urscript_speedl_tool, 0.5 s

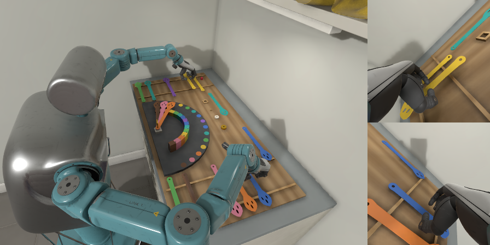R 271 683 445, 0 100 0, 95 0 31, 13, tips 18 27 107, 17 67 108, 6 43 74. L 34 677 1152, 0 100 0, -95 0 -31, 7, tips 18 -31 106, 18 -61 107, 7 -44 70. Base. Camera 719, 1 67 74, 100 -1 0

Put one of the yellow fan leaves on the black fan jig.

speedl(in_tool([0.000, 0.000, 0.000, 0.00, 0.00, 0.00]), a=5) # right
rq_move(222) # right
set_thumb([0.000, 0.000, 0.000]) # right
set_index([0.000, 0.000, 0.000]) # right
set_middle([0.000, 0.000, 0.000]) # right
speedl(in_tool([0.162, 0.109, -0.111, -0.01, 0.01, 0.41]), a=5) # left
rq_move(242) # left
set_thumb([0.000, 0.000, 0.000]) # left
set_index([0.000, 0.000, 0.000]) # left
set_middle([0.000, 0.000, 0.000]) # left
set_base([0.000, 0.000, 0.000])
